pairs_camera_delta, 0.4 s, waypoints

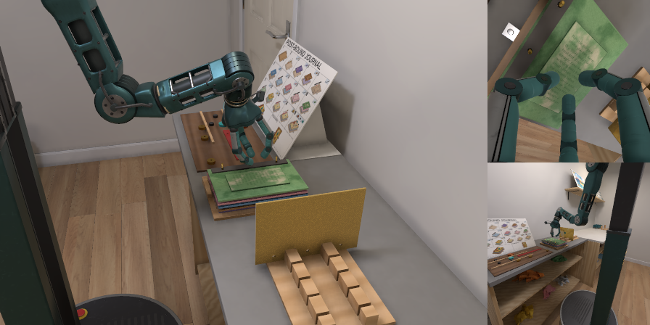R 27 -19 1083, 30 86 42, 39 30 -87, 28, tips 0 -22 152, 20 12 152, -19 11 153. Base. Camera 630, 0 -87 -49

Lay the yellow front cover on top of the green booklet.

position x=-10 y=+40 z=-92 rotation rx=-18.2 ry=-7.4 rz=-34.8 grip=-10 thumb thumb_x=+0 thumb_y=+5 thumb_z=-2 index index_x=-6 index_y=-3 index_z=-2 middle middle_x=+7 middle_y=-3 middle_z=-3 | base forward=+0 left=+0 turn_left=+0.0
